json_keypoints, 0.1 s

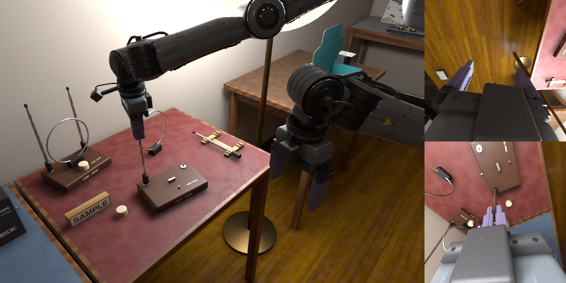R 623 -471 225, 0 0 -100, 10 99 0, 8. L 462 -37 280, 0 0 -100, 0 -100 0, 94. Base. Camera 844 255 698, -45 -69 -56, -84 54 0
{"right": {"points": [623.5, -470.6, 344.9, 621.8, -484.6, 224.9, 624.7, -456.7, 224.9]}, "left": {"points": [461.8, -37.0, 400.1, 461.9, -94.1, 280.1, 461.9, 19.9, 280.1]}, "base": [0.0, 0.0, 0.000]}

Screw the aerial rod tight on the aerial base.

{"right": {"points": [624.0, -469.9, 344.9, 614.8, -486.6, 224.9, 632.8, -453.2, 224.8]}, "left": {"points": [461.9, -36.8, 400.0, 461.9, -93.8, 280.0, 461.9, 20.2, 280.0]}, "base": [-0.1, -0.1, 0.000]}
